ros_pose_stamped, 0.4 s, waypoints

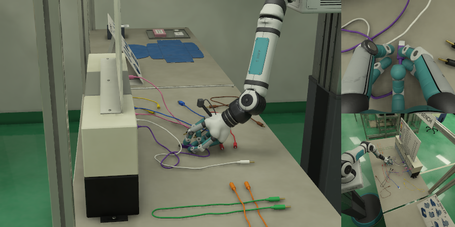R 573 404 16, 72 -25 -65, -69 -38 -61, 26, tips 0 -25 147, 15 -6 149, 8 15 143, 13 -17 93, -19 -8 146. Base. Camera 843 1965 716, -12 -93 -35, -99 12 0
pose: {position: {x: 0.5732, y: 0.4044, z: 0.0158}, orientation: {x: -0.729, y: 0.542, z: -0.400, w: 0.123}}
gripper: {position: 0.0259}
thumb: {thumb_x: 0.0000, thumb_y: -0.0247, thumb_z: 0.1467}
index: {index_x: 0.0145, index_y: -0.0062, index_z: 0.1486}
middle: {middle_x: 0.0075, middle_y: 0.0151, middle_z: 0.1432}
ring: {ring_x: 0.0127, ring_y: -0.0171, ring_z: 0.0934}
little: {little_x: -0.0190, little_y: -0.0079, little_z: 0.1461}
base: {forward: 0.0000, left: 0.0000, turn_left: 0.000}

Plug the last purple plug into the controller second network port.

pose: {position: {x: 0.5729, y: 0.4037, z: 0.0109}, orientation: {x: -0.731, y: 0.543, z: -0.396, w: 0.121}}
gripper: {position: 0.0310}
thumb: {thumb_x: 0.0000, thumb_y: -0.0248, thumb_z: 0.1467}
index: {index_x: 0.0262, index_y: -0.0091, index_z: 0.1483}
middle: {middle_x: 0.0106, middle_y: 0.0231, middle_z: 0.1399}
ring: {ring_x: 0.0125, ring_y: -0.0173, ring_z: 0.0937}
little: {little_x: -0.0181, little_y: -0.0112, little_z: 0.1451}
base: {forward: 0.0003, left: 0.0005, turn_left: 0.000}
